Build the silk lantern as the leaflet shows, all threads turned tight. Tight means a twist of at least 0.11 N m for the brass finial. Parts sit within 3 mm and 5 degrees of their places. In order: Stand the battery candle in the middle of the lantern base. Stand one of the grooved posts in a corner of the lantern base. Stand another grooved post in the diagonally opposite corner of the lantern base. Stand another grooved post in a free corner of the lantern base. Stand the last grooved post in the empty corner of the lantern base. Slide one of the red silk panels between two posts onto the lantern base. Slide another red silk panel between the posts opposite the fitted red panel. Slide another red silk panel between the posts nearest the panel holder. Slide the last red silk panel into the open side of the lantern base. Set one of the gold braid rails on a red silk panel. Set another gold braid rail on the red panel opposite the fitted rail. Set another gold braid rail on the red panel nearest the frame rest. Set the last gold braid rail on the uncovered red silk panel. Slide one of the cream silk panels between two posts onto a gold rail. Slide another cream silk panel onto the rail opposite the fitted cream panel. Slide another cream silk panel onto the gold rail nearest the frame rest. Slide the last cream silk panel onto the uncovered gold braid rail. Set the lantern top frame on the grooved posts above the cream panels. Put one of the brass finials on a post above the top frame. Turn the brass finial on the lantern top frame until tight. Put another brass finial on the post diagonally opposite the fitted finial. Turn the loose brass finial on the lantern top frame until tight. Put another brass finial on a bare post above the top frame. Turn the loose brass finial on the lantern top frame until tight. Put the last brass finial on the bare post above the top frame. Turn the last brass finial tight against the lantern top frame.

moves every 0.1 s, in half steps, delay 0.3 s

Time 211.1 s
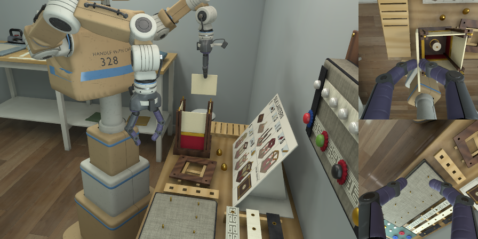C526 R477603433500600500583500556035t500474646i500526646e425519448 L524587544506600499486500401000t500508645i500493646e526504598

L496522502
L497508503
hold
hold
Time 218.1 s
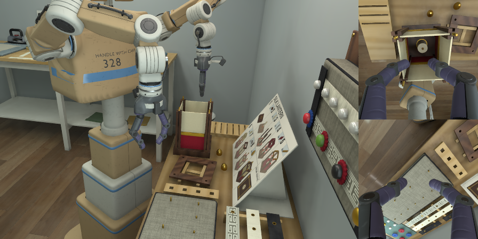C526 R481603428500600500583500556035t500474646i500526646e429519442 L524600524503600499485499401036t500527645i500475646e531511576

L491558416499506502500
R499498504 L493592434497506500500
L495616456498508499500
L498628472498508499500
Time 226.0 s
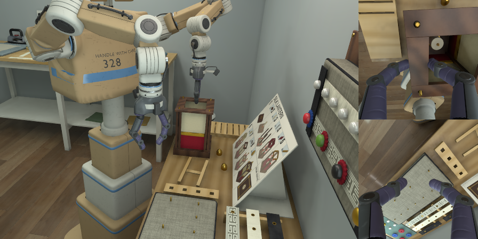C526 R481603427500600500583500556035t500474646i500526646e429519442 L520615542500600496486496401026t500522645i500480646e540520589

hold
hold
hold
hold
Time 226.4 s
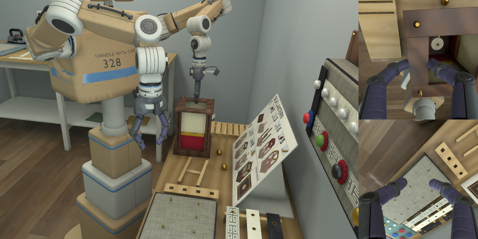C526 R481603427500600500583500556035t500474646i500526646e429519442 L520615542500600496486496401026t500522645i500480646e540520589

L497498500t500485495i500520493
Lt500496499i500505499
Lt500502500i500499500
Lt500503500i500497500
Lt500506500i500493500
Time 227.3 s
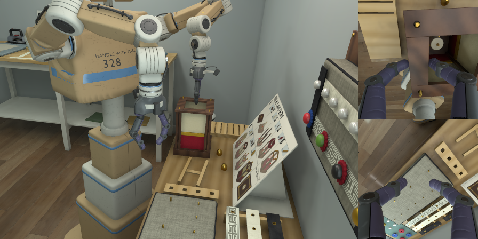C526 R481603427500600500583500556035t500474646i500526646e429519442 L520615542500600495486496401036t500527646i500475646e540521589

L496458502
L503432497t500496500i500504500
L513424485
L529438467t500499500i500501500
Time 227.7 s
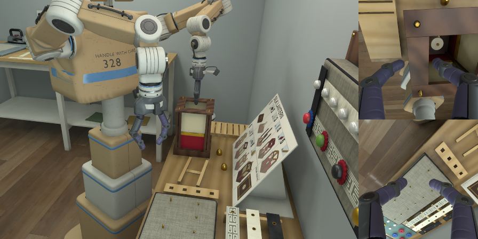C526 R481603427500600500583500556035t500474646i500526646e429519442 L520613542500600495486495401045t500531646i500469646e540519590

L552466439t500494499i500509498
L571496416t500499500i500502500e490506431
L581520409t500492498i500512497e489520414
L581536411500498500500t500502501i500498501e489534409
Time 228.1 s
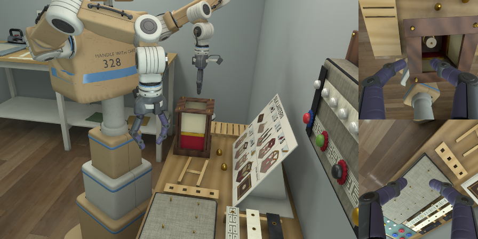C526 R481603428500600500583500556035t500474646i500526646e429519442 L524600537500600495486495401039t500528646i500472646e537513589

L563564430500494500500t500502501
L546594450500482503500
L526622472501456508500
L513636490500434516500
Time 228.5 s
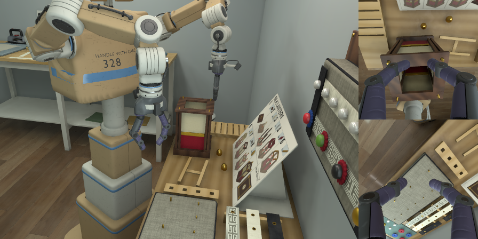C526 R481604427500600500583500556035t500474646i500526646e429519442 L541605519498600496488496401029t500524645i500478645e535519572

L504642501499426520500
L500632506497428519500
L499610507495440515500
L498584506495454509500
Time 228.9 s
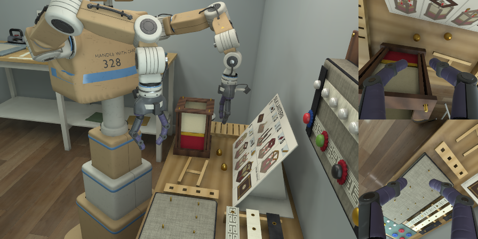C526 R481603427500600500583500556035t500474646i500526646e428519442 L546630513490599496521498402035t500526646i500475646e538540565

L497554503496474505500
L497532503
hold
L497502503500500500500
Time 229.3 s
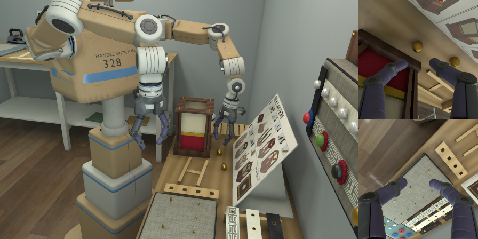C526 R481603427500600500583500556035t500474646i500526646e428519442 L546651514483598489556500417035t500526646i500474646e540556567

hold
hold
hold
hold
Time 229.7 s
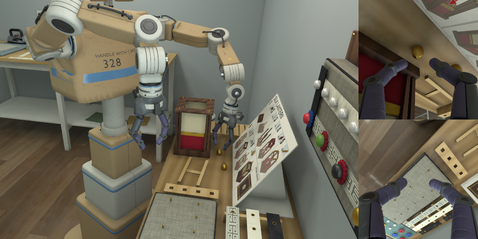C526 R481603427500600500583500556035t500474646i500526646e428519442 L546654514483598488558500419035t500526646i500474646e540557567

hold
L496496505
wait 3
L497508500t500499500i500501500
L497518500t500494499i500507499
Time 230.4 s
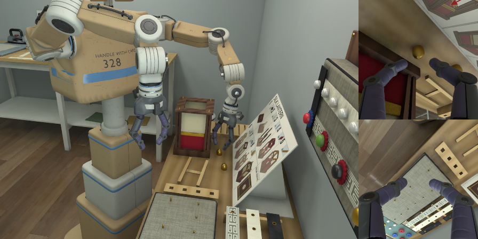C526 R481603427500600500583500556035t500474646i500526646e428519442 L546654514483598488558500419035t500526646i500474646e540557568

L499528502t500499500i500501500
L497530503t500494498i500508498
L496526502t500496501i500503501
L497516503498498499500
L497506503t500497501i500502501
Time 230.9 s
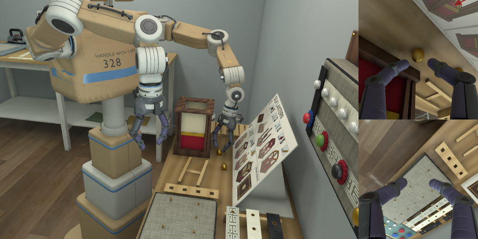C526 R481603427500600500583500556035t500474646i500526646e428519442 L546658514483598488558501419029t500523646i500478646e539561566

Lt500501500i500505500
Lt500498499i500501499
Lt500492497i500510496
L499492502t500485495i500517493
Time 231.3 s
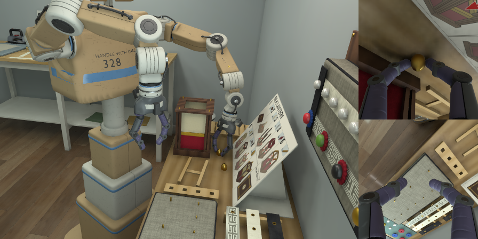C526 R481603427500600500583500556035t500474646i500526646e428519442 L546662514483598488559500419022t500519646i500481647e538563566

L499462502t500482493i500523490
L497426503i500523490
L496392502
L497376503
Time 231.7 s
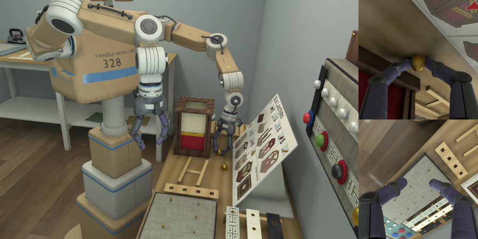C526 R481603427500600500583500556035t500474646i500526646e428519442 L546661514483598488559500419019t500517646i500482646e539561566

L497364503
L496362502502496501500
L496364502502478501500e492420512
L495364503502454501500
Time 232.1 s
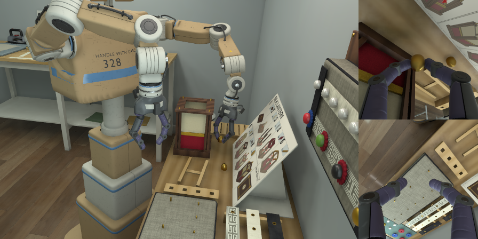C526 R481603427500600500583500556035t500474646i500526646e428519442 L546639514484598487559499419018t500517646i500482646e542546572

L488366511502428501500e493428536
L479372522502412501500e487420546
L462394538502410501500e483420557
L442418553500412503500e481428562
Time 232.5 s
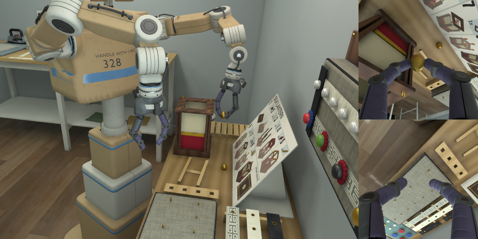C526 R481603427500600500583500556035t500474646i500526646e428519442 L546612514487598484575499434018t500517646i500482646e541530579

L420448563500412503500e483448557
L401466560500408503500e477452533
L390474533502408501500e462446486
L385474499502408501500e448442435
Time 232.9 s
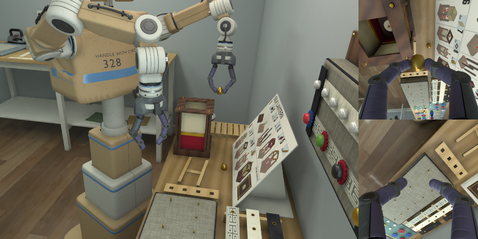C526 R481603427500600500583500556035t500474646i500526646e428519442 L537592522499598479600499492018t500517646i500482646e538515593

L391480462502412501500e435452394
L399488437500412503500e415456380
L420516434500418503500e420480384
L444542449500426503500e442512395
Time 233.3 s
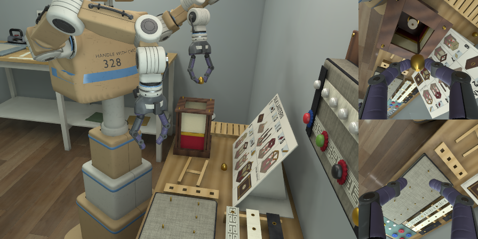C526 R481603428500600500583500556035t500474646i500526646e429519442 L516586527512598482585499553018t500517646i500482646e528504583

L467570471499430502500e473542408
L485584487497432500500e487556423
L494574498497452500500e499552446
L497554503499472502500e503538469
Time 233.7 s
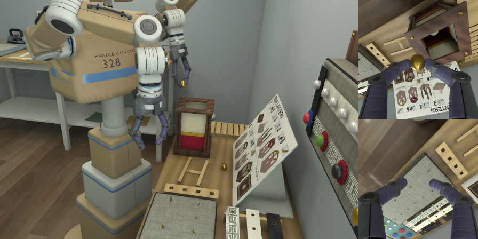C526 R481603427500600500583500556035t500474646i500526646e429519442 L502592515519598492543499591018t500517646i500482646e515504561

L497526503
hold
L499498504
hold
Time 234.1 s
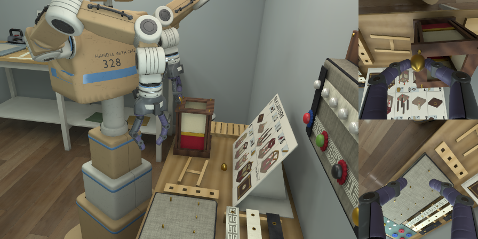C526 R481603427500600500583500556035t500474646i500526646e429519442 L501606513521598498513499599018t500517646i500482646e514512553

hold
L500500506
L501504508
L501506508
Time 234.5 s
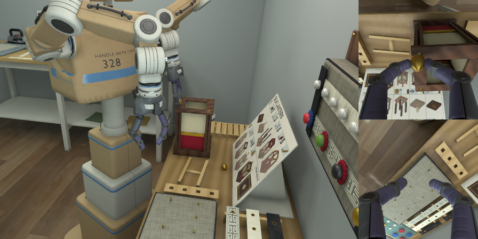C526 R481603427500600500583500556035t500474646i500526646e429519442 L501606513521598497513500599018t500517646i500482646e515512553

L500508506
L499508504
L499506504
L499506504
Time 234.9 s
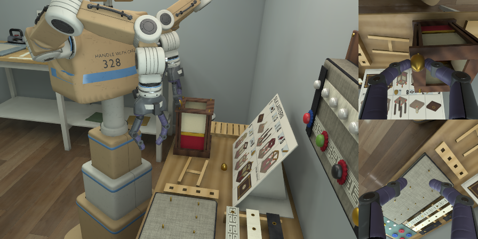C526 R481603427500600500583500556035t500474646i500526646e429519442 L501608514520598497514500599018t500517646i500482646e515513553

L499506502
L499504502
hold
L499498504
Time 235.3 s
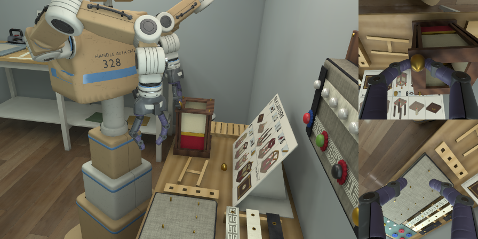C526 R481603427500600500583500556035t500474646i500526646e429519442 L501610514520598497514500599018t500517646i500482646e516514552

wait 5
Lt500492497i500514495
Lt500499500i500501500
Lt500502500i500498500
Lt500504500i500496500
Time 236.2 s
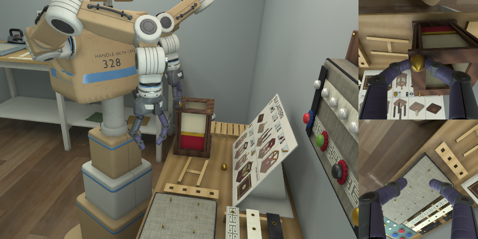C526 R481603427500600500583500556035t500474646i500526646e429519442 L501610514520598497514500599020t500518646i500481646e516514552

Lt500504500i500496500
hold
Lt500503500
hold
L500496503500494503500t500502500
L500496503499480510500i500499500
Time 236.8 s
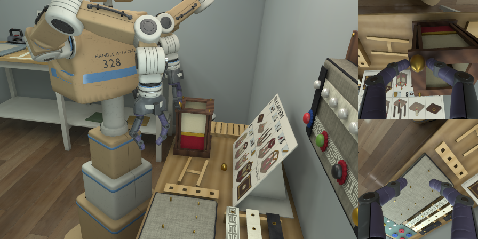C526 R481603427500600500583500556035t500474646i500526646e429519442 L501610514520598497514500599029t500522646i500477646e516514552

L502498501500470516500
L503498503500466518500
L503496503499466520500
L500496503496466520500
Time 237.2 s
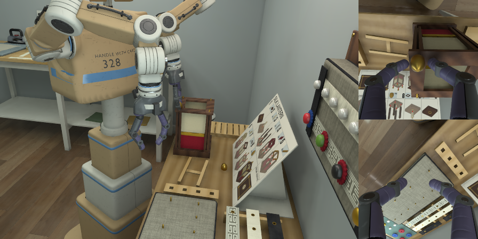C526 R481603427500600500583500556035t500474646i500526646e429519442 L501610514515599500502500600031t500524646i500476646e518515553

L500498503497472516500
hold
hold
L497496503500500500500
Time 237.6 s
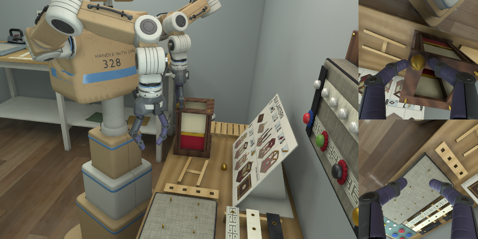C526 R481603427500600500583500556035t500474646i500526646e429519442 L501610514501600500478500598032t500524646i500476646e525519558

Lt500495500i500504500
hold
Lt500495500i500504500
Lt500495500i500504500
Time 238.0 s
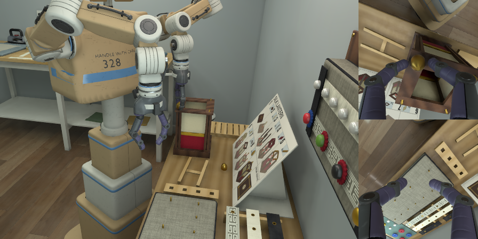C526 R481603427500600500583500556035t500474646i500526646e429519442 L501610514500600500477500597030t500523646i500477646e525519558

Lt500498500i500504500
Lt500497499i500504499
Lt500491496i500514495
Lt500485494i500522491
Lt500484493i500523490
Lt500484493i500523490
Lt500486495i500520492
Lt500491497i500513495
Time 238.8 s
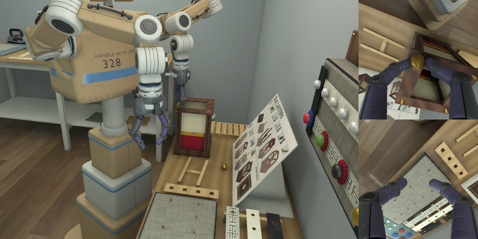C526 R481603427500600500583500556035t500474646i500526646e429519442 L501610514500600500477500597019t500517646i500482646e525519558

Lt500493498i500510497
L499498502500522500500
L499498502500566500500
L499498502500604500500e490482502
L497498503500618500500t500492497i500512496
L499498504500624500500t500490496i500514495
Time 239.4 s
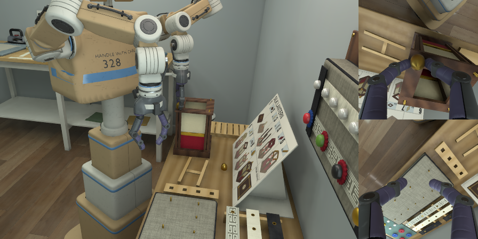C526 R481603427500600500583500556035t500474646i500526646e429519442 L501610514500600500497500600020t500518646i500481646e525519558

L500498503500622500500t500488496i500517494e490484502
L499498502500622500500t500487495i500519493
L497498503500622500500t500486494i500522491
L497498503500622500500t500484494i500524490e487484500
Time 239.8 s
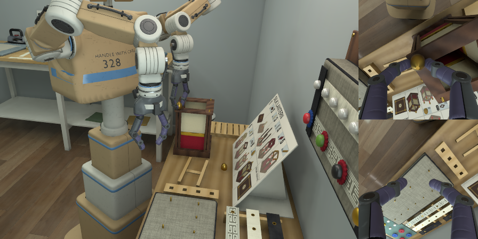C526 R481603427500600500583500556035t500474646i500526646e429519442 L501610514500600500574500568020t500517646i500481646e522514559

L497498503500622500500
L500498503500622500500
L500498503500622500500t500485493e483484499
L497498503500620500500
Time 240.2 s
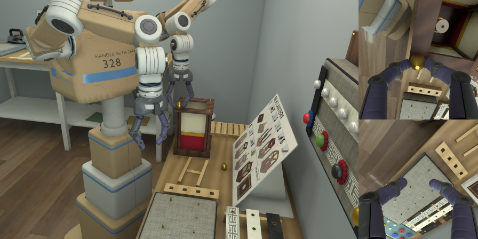C526 R481603427500600500583500556035t500474646i500526646e429519442 L501610514500600500599500487018t500517646i500482646e520511559

L497498503500622500500
L497498503500624500500
L500498503500622500500e480484496
L499498504500620500500
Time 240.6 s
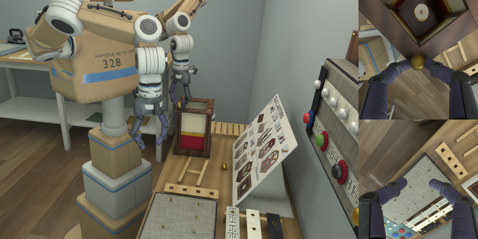C526 R481603427500600500583500556035t500474646i500526646e429519442 L501610514500600500554500416018t500517645i500482646e516508558

L499498504500622500500
L499498504500622500500
L500498503499624502500e494498498
L500498503499624502500e500502500
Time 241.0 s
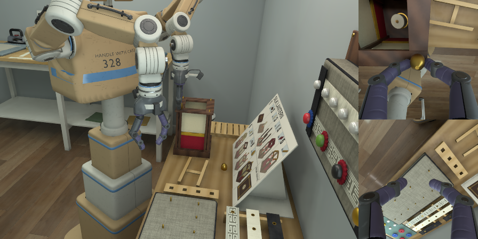C526 R481603427500600500583500556035t500474646i500526646e429519442 L501610514500600501471501404018t500516645i500482646e512504558

L500498503500620500500e504506498
L500498503500622500500
L499498502500624500500e503504497
L497498503500624500500t500492497i500514495
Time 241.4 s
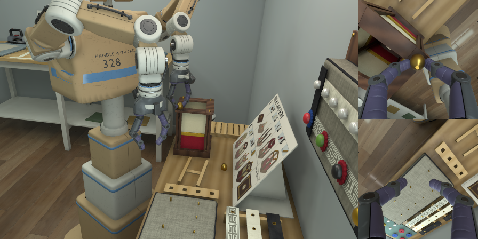C526 R481603427500600500583500556035t500474646i500526646e429519442 L501610514500600500408500460018t500516645i500482646e511503558

L499498504500624500500t500499500i500501500
L499498504500602500500t500502500i500498500
L500498503500554500500t500503500i500496500
L499498502499498502500t500503500
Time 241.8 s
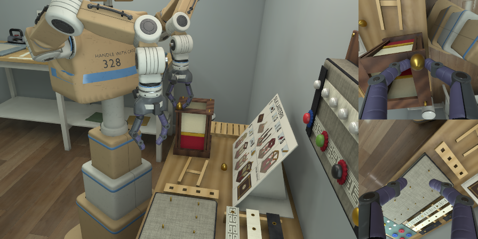C526 R481603427500600500583500556035t500474646i500526646e429519442 L501610514501600500411500546020t500517646i500481646e509503558

L500498503500438500500t500502500
L500498503500398500500t500502500
L499498502500386500500t500502500
L497498503500384500500t500502500e516514500
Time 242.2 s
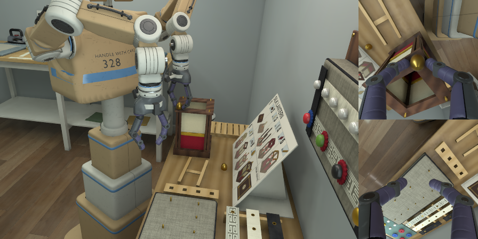C526 R481603427500600500583500556035t500474646i500526646e429519442 L501610514500600500413500550026t500521646i500478646e510503558

L499496504500382500500
L499496504498384499500t500501500
L499498502498382499500
L497500503500382500500
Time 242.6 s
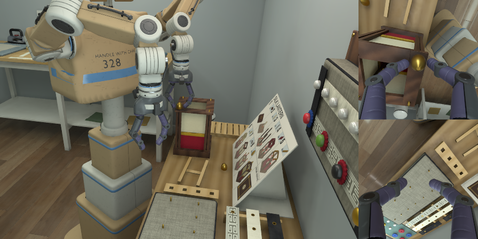C526 R481603427500600500583500556035t500474646i500526646e429519442 L501610514500600501404500470029t500523646i500477646e514505558

L500498503500382500500
L500498503500384500500e513514498
L497498503500384500500
L497498503501382498500
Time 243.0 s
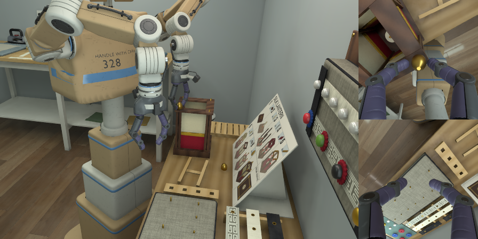C526 R481603427500600500583500556035t500474646i500526646e429519442 L501610514500600500459500409029t500523646i500477646e518509559

L497498503500384500500
L499498502500382500500
L500498503500384500500
L500498503500384500500e510514498
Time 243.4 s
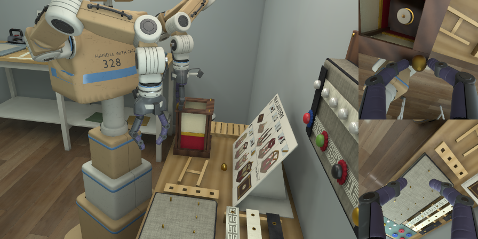C526 R481603427500600500583500556035t500474646i500526646e429519442 L501610514500600500539500408029t500523646i500477646e521512559

L497498503500384500500
L497496503500384500500
L497498503500382500500
L500498503500382500500
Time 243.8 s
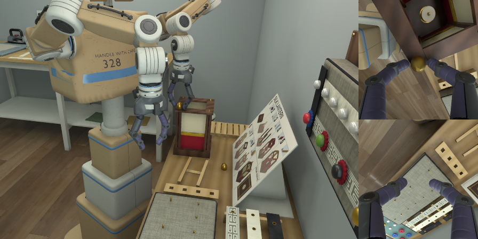C526 R481603427500600500583500556035t500474646i500526646e429519442 L501610514500600500594500466029t500523646i500477646e523516559

L500498503500384500500e507516498
L499498502500384500500
L497498503500384500500e503510497
L497498503500384500500e498498499
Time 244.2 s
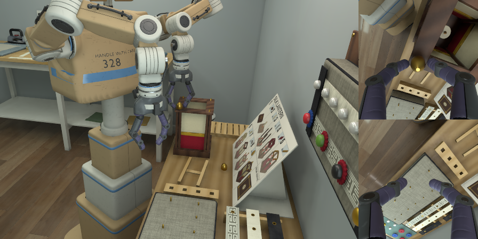C526 R481603427500600500583500556035t500474646i500526646e429519442 L501610514500600500588500548029t500523646i500477646e526520558

L499498504500384500500
L499496504500380500500t500495500i500505500
L499498502500380500500e504510498
L499498502500402500500e496494499
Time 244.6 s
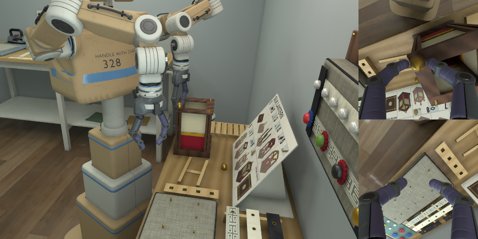C526 R481603427500600500583500556035t500474646i500526646e429519442 L501610514500600500525500597029t500523646i500477646e526520558

L497498503500448500500t500495500i500505500
L499498504500484500500t500495499i500507498
Lt500490496i500516494
Lt500485493i500525489
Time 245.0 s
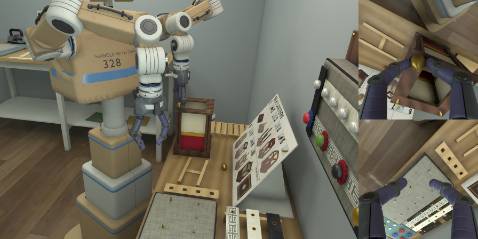C526 R481603427500600500583500556035t500474646i500526646e429519442 L501610514500600500461500592022t500519646i500480647e526521558

Li500524489
Lt500484493i500525489
hold
Li500524490
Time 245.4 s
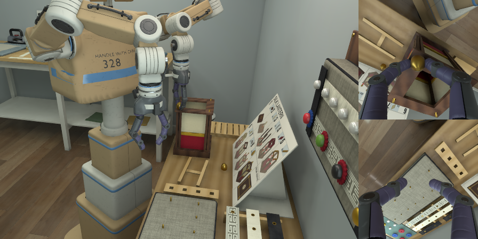C526 R481603427500600500583500556035t500474646i500526646e429519442 L501610514500600500461500592018t500517646i500482646e526521558

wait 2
L500496503500546500500
L500496503500592500500
L500496503500614500500e490482502
L497498503500616500500
L497496503500618500500
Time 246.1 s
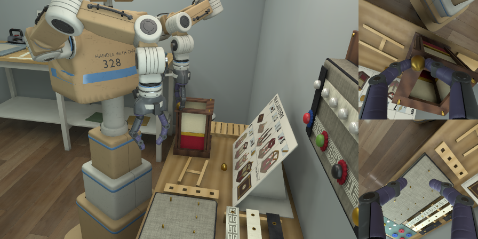C526 R481603427500600500583500556035t500474646i500526646e429519442 L501610514500600500491500600018t500517646i500482646e526520558

L499496504500618500500e489482501
L500496503499618502500
L499496502500616500500
L499496502500618500500e486484498
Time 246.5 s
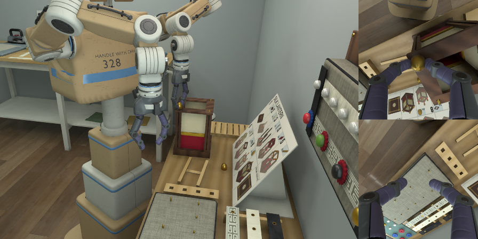C526 R481603427500600500583500556035t500474646i500526646e429519442 L501610514500600500567500574018t500517646i500482646e524516559

L497498503500618500500
L499496504500616500500
L500496503500616500500e484484497
L499496502500616500500
